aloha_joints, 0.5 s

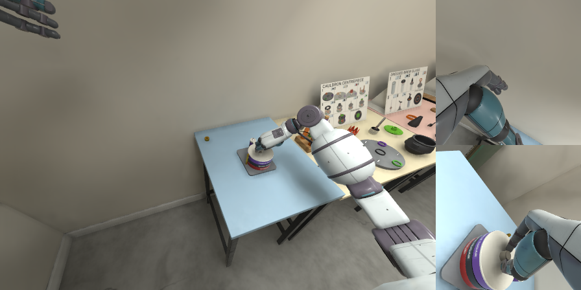R joints 36 42 -12 102 82 -82 -84, 660 -293 963, 41 9 -91, -15 99 3, 7, tips 21 39 153, 23 78 155, 9 55 79. L joints 75 61 -16 117 75 -86 108, 657 308 1470, 40 -79 -46, -76 -57 32, 119, tips 21 14 152, 30 -130 154, 6 -130 154. Torso joints 535. Base. Camera 152 -11 1516, 71 -10 -70, -13 -99 0
[1.304, 1.063, -0.283, 2.040, 1.302, -1.509, 1.883, 1.00, 0.021, 0.014, 0.152, 0.030, -0.130, 0.154, 0.006, -0.130, 0.154, 0.633, 0.736, -0.205, 1.778, 1.432, -1.434, -1.474, 0.06, 0.021, 0.039, 0.153, 0.023, 0.078, 0.155, 0.009, 0.055, 0.079, 0.535, 0.000, 0.000, 0.000]

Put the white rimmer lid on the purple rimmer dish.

[1.303, 1.063, -0.283, 2.039, 1.302, -1.508, 1.883, 1.00, 0.021, 0.013, 0.152, 0.030, -0.130, 0.154, 0.006, -0.130, 0.154, 0.662, 0.738, -0.209, 1.789, 1.436, -1.452, -1.444, 0.17, 0.022, 0.028, 0.153, 0.022, 0.088, 0.154, 0.009, 0.053, 0.083, 0.535, 0.000, 0.000, 0.000]
